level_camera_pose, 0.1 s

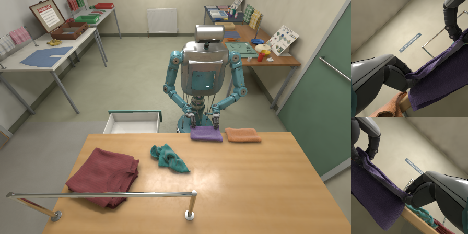R 138 968 827, 11 46 -88, 6 -89 -45, 2, tips 15 39 124, 21 55 125, 4 56 125. L 306 965 815, -10 48 -87, 6 88 47, 2, tips 16 -39 123, 21 -56 125, 4 -56 124. Base. Camera 1793, 0 72 70, 100 1 0
R534742457511546412506411455002t500500500i500500500m500500500 L577741454490548413506588547002t500500500i500500500m500500500 B500500500

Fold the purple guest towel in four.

R535742458511544411505410456000t502518493i499489495m500495497 L577741454490548413506588547000t501485494i499511496m500504498
